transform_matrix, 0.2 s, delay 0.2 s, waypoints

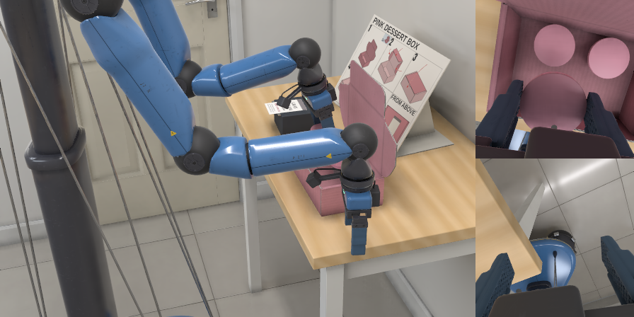R 557 -229 93, 0 0 -100, 0 -100 0, 94. L 527 134 155, 23 12 -97, 28 -96 -5, 65. Base. Camera 378 -1392 966, -4 86 -50, 100 2 -6
right matrix: 1.000 0.000 0.000 0.557 0.000 -1.000 -0.001 -0.229 0.000 0.001 -1.000 0.093; gripper: 0.094
left matrix: 0.933 0.281 0.227 0.527 0.259 -0.958 0.120 0.134 0.251 -0.053 -0.967 0.155; gripper: 0.065
base: 0.000 0.000 0.000

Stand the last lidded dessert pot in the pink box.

right matrix: 1.000 0.000 0.000 0.557 0.000 -1.000 0.000 -0.229 0.000 0.000 -1.000 0.093
left matrix: 0.937 0.249 0.246 0.534 0.239 -0.969 0.069 0.104 0.256 -0.006 -0.967 0.139; gripper: 0.056
base: 0.000 0.000 -0.001
